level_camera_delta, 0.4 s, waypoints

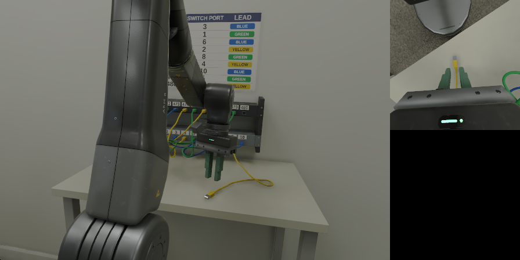R 60 277 647, -5 100 -6, -79 0 61, 20. Base. Camera 1144, 1 22 98, 100 -3 0

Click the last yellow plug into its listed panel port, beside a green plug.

R499553501500499500500
